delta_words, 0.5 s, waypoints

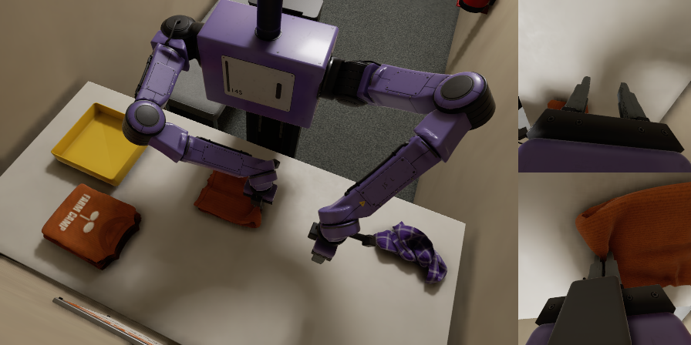R 26 1065 480, -1 100 1, -94 -1 33, 8. L 184 901 276, 0 100 1, -40 0 -91, 50. Base. Camera 1093, 2 87 49, 100 -2 0

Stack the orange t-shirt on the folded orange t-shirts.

R left 42 up 121 away 16 tipaway 1 tipleft 3 close 4 L right 0 B500500500
